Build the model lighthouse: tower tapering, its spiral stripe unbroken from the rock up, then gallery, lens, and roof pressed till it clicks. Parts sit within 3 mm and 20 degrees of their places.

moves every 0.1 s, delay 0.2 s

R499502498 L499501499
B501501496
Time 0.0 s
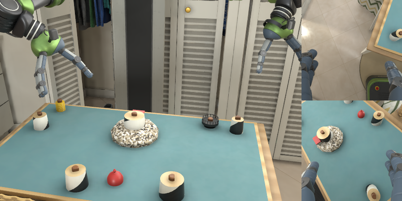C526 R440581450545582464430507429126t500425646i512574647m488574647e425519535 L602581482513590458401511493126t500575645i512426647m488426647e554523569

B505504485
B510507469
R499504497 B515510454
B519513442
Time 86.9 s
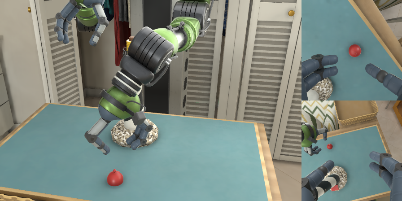C526 R451549441480583448406500535068t500457645i512542646m488542646e443556543 L480602396495600498414495449046t500532629i512469630m488469631e529547488

R455518524488498504500
R467514520491499503500
R478510516494499502500
R488506510
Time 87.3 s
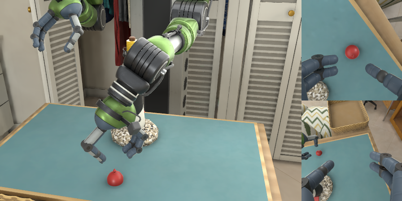C526 R434555447478574436406500533069t500457645i512542646m488542646e441560560 L478606396495600497414494449046t500532629i512469630m488469631e528546487

R495503505498500501500
hold
hold
hold
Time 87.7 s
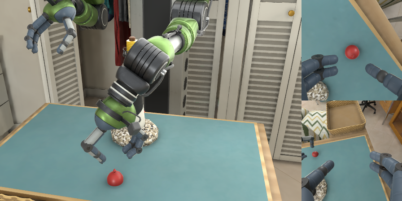C526 R430557450477571433405500532069t500457645i512542646m488542646e441560568 L478607396495600497414494449046t500532629i512469630m488469631e528546487

hold
hold
L501500501
R501501501
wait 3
L500507500
L500513500
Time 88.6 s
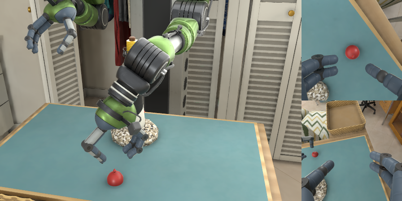C526 R430557450477571433405500533069t500457645i512542646m488542646e441560568 L479606396495600497414494449046t500532629i512469630m488469631e528546487

L499524499
L499531499499500500500
L499534499
L499530499
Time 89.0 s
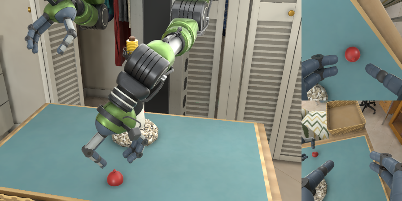C526 R430557450477571433405500533069t500457645i512542646m488542646e441560568 L478611395495600497414494449046t500532629i512469630m488469631e528546486

L499523500
L499515501
L500509500
L500504500
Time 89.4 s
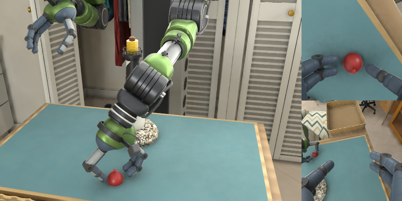C526 R430557450477571433405500533069t500457645i512542646m488542646e441560568 L478620395495600497414494449046t500532629i512469630m488469631e527544484

hold
Lt500496500i500504500m500504500
Lt500495500i500505500m500505500
Lt500495500i500505500m500505500
Lt500495500i500505500m500505500
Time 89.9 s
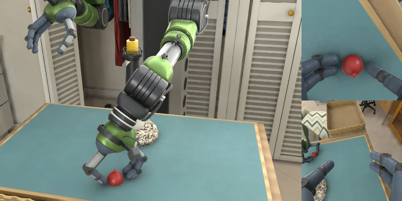C526 R430557450477571433405500533069t500457645i512542646m488542646e441560568 L478621395495600497414494449045t500532629i512469630m488469631e526544483

Lt500495500i500505500m500505500
Lt500495500i500505500m500505500
Lt500500501i500505500m500501500
Lt500499499i500501499m500501499
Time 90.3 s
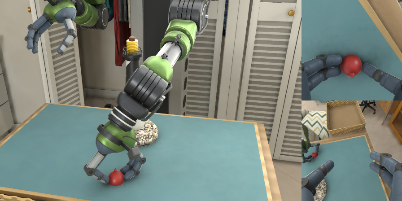C526 R430557450477571433405500533069t500457645i512542646m488542646e441560568 L478621395495600497414494449033t500525629i512476630m488476631e526544483

Lt500495497i500502498m500503498
Lt500491496i500504498m500506498
Lt500491496i500505498m500506498
Li500506498
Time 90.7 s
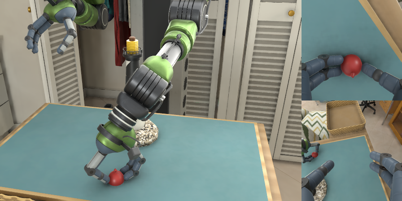C526 R430557450477571433405500533069t500457645i512542646m488542646e441560568 L478621395495600497414494449030t500524629i512477630m488477630e527544483

Lm500507498
hold
hold
L501496501
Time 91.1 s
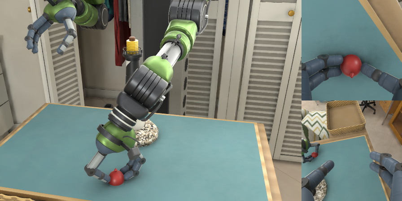C526 R430557450477571433405500533069t500457645i512542646m488542646e441560568 L478621395495600497414494449029t500523629i512477630m488477631e526544483

L502490502
L507476506
L513461510
L520449517
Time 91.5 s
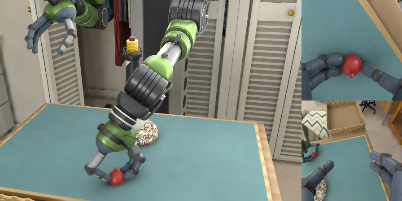C526 R430557450477571433405500533069t500457645i512542646m488542646e441560568 L478620395495600497414494449029t500523629i512477630m488477631e527544484

L525441522
L527438527
L528438531
L527438535
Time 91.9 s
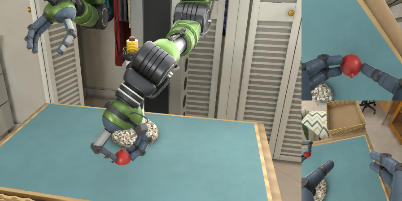C526 R430557450477571433405500533069t500457645i512542646m488542646e441560568 L483606399495600496414493449029t500523629i512477630m488477631e531549491

L526439538
L524440540
L523442543
L520443546
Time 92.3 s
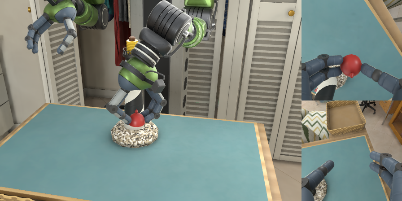C526 R430557450477571433405500533069t500457645i512542646m488542646e441560568 L491587408494600496414493449029t500523629i512477630m488477631e535554500

L517444548
L513446551
L509448554
L503450557
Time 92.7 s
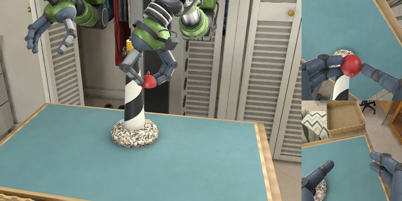C526 R430557450477571433405500533069t500457645i512542646m488542646e441560568 L498569422495600496414493449029t500523629i512477630m488477631e538556506

L498454557
L493462553t500493497i500507497m500508496
L489470546
L486481533
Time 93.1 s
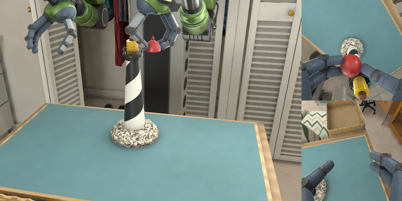C526 R430557450477571433405500533069t500457645i512542646m488542646e441560568 L500552439495600496414493449029t500523629i512477630m488477631e538557511

L485489522
hold
hold
R501500501 L498500503
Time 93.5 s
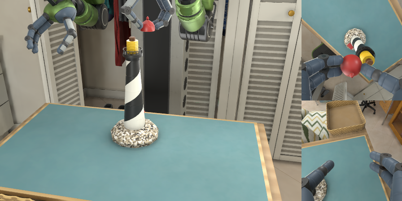C526 R430557450477571433405500533069t500457645i512542646m488542646e441560568 L496545450495600496414494449029t500523629i512477630m488477631e537557512

hold
hold
hold
L497501498
L494501495
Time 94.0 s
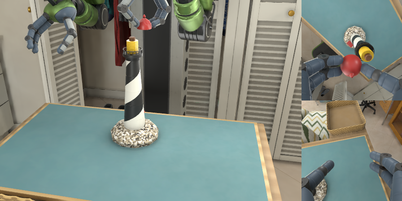C526 R430557450477571433405500533069t500457645i512542646m488542646e441560568 L494544452495600497414494449029t500523629i512477630m488477631e536557512

L489501492
R500501501 L486501490
L485502489
L486503489
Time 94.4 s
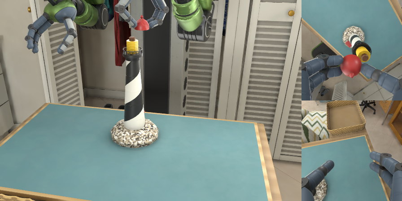C526 R430557450477571433405500533069t500457645i512542646m488542646e441560568 L492544450495600497414494449029t500523629i512477630m488477631e535557511

L488504491
L491505494
L495507496
L497507498
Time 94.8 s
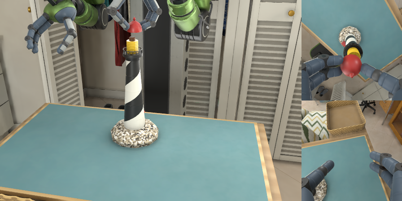C526 R430557450477571433405500533069t500457645i512542646m488542646e441560568 L488545446495600497414494449029t500523629i512477630m488477631e533556508

L499508500
L500508501
L500508501
L500508501
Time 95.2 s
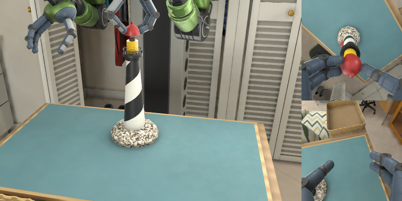C526 R430557450477571433405500533069t500457645i512542646m488542646e441560568 L487547445495600497414494449029t500523629i512477630m488477631e533556509

L501509501
L501509501t500494498
hold
hold
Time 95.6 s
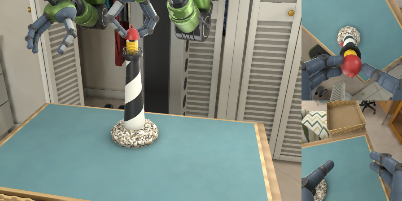C526 R430557450477571433405500533069t500457645i512542646m488542646e441560568 L487549446495600497414494449029t500523629i512477630m488477631e534556510

hold
L500503501t500491496i500508496m500509496
L500505501t500484492i500513494m500514494
L500507501t500481489i500515492m500516492
L501510501
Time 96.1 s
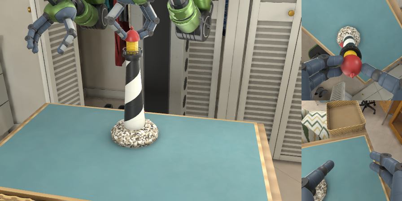C526 R430557450477571433405500533069t500457645i512542646m488542646e441560568 L487550445495600496414494449029t500523629i512478630m488477630e534557511

L501512501t500482491
L501514501i500516493m500517492
L501515501t500482489m500516493
L500516500
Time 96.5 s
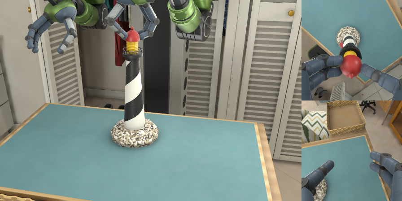C526 R430557451477571433405500533069t500457645i512542646m488542646e441560568 L487551446495600496414493449028t500522627i512477629m488477630e535557512

hold
hold
hold
L500510501t500483492i500514496m500515496
L500506501t500485494i500512497m500512497
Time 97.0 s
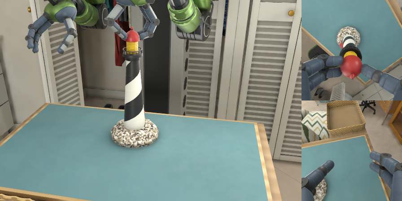C526 R430557451477570433405500533069t500457645i512542646m488542646e441560568 L487551446495600496414494449028t500522626i512477628m488477628e535557512

L500502500t500487496i500510498m500511498
L500500500t500489497i500509498m500510498
L501497501t500490497m500509498
L501495502i500509497
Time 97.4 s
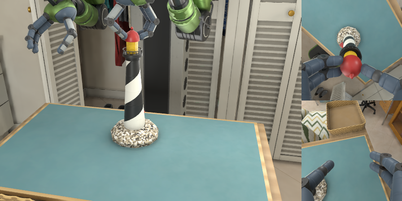C526 R430557450477571433405500533069t500457645i512542646m488542646e441560568 L487551445495600496414494449029t500522627i512477629m488476629e534557511

L501495502t500491496i500508497m500509497
Lt500492497
hold
Lm500508497
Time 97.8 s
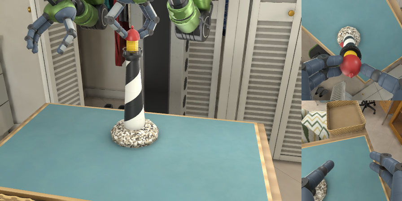C526 R430557450477571433405500533069t500457645i512542646m488542646e441560568 L487549445495600497414494449028t500522628i512477630m488476631e534557511

Lt500492497
Li500507497
Lt500493497
L500503501m500507497
L500505501
L500506501
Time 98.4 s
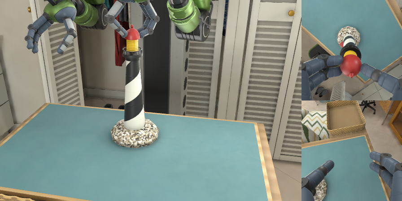C526 R430557450477571433405500533069t500457645i512542646m488542646e441560568 L487549445495600497414494449029t500522628i512477630m488476631e534557510

L501506501t500495498i500505498m500505498
Lt500498499i500502499m500502499
L501503501t500501500i500499500m500499500
Lt500502500i500498500m500498500
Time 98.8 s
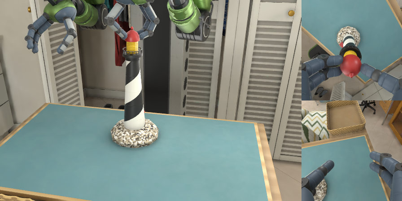C526 R430557450477571433405500533069t500457645i512542646m488542646e441560568 L487550445495600496414494449029t500523628i512477630m488476631e534557511

Lt500503500i500496500m500496500
Lt500504500i500495500m500495500
Lt500508501i500494500m500494500
hold
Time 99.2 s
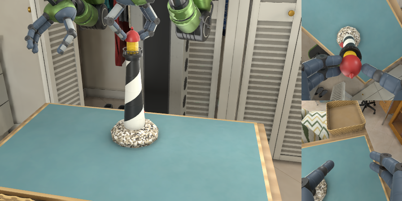C526 R430557450477571433405500533069t500457645i512542646m488542646e441560568 L487551445495600497414494449035t500525628i512474630m488474631e535557511

Li500497500
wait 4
L500500501
L500499501
L500498501
L500495501
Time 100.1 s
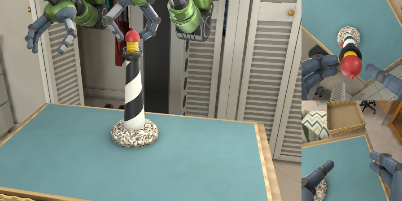C526 R430557450477571433405500533069t500457645i512542646m488542646e441560568 L487551445495600497414494449047t500533629i512469630m488469631e535557512

L500490502
L500484504499500499500
L499478508495500497500
L497475514490500493500t500504505i500495505m500496505
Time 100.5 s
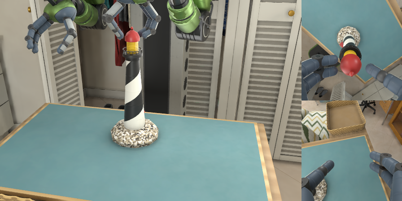C526 R430557450477571433405500533069t500457645i512542646m488542646e441560568 L487549446495600497414494449047t500533629i512469630m488468631e534557511

L495476520486499490500t500512516i500487516m500487516
L493480525483499487500t500512515i500487515m500487515
L493485529481499486500
L492489532480499485500t500504503i500497502m500497502
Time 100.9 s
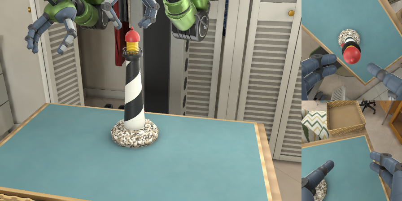C526 R430557450477571433405500533069t500457645i512542646m488542646e441560568 L486542448501599489414495449058t500538636i512463637m488463638e531556509

L493493533480499486500i500499501
L493496532481499486500
L495498529483500488500t500501500
L496499524485500489500
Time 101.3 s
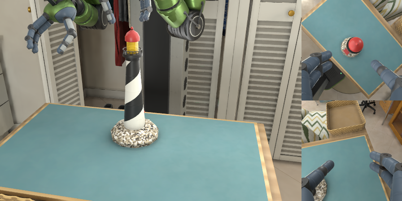C526 R430557450477571433405500533069t500457645i512542646m488542646e441560568 L484538457516594469414497449076t500547645i512454646m488454646e528557517

L497500518489500492500
L498501513492500494500
L499501508
hold
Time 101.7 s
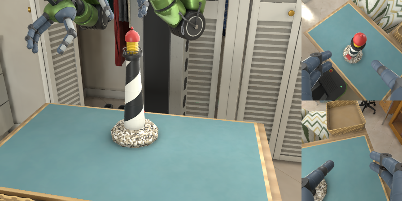C526 R430557450477571433405500533069t500457645i512542646m488542646e441560568 L482537464527584453414499449077t500547645i512453647m488454646e530558524

hold
hold
hold
hold
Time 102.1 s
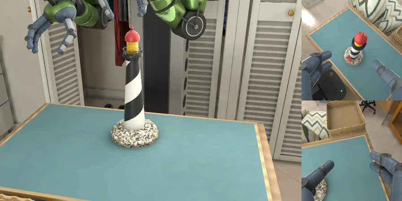C526 R430557450477571433405500533069t500457645i512542646m488542646e441560568 L482537466529582450414500449077t500547645i512453647m488454646e531559526

hold
hold
hold
hold
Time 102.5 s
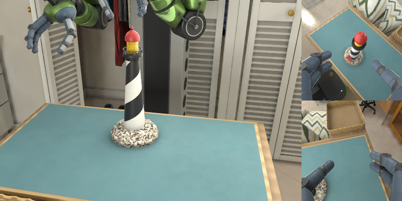C526 R430557450477571433405500533069t500457645i512542646m488542646e441560568 L482537466529582450414500449077t500547645i512453647m488454646e531559526

hold
hold
hold
hold
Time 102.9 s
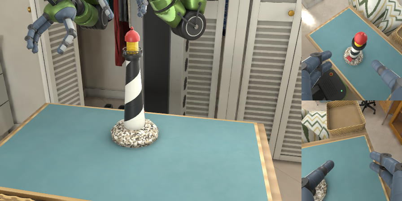C526 R430557450477571433405500533069t500457645i512542646m488542646e441560568 L482537466529582450414500449077t500547645i512453647m488454646e531559526

done
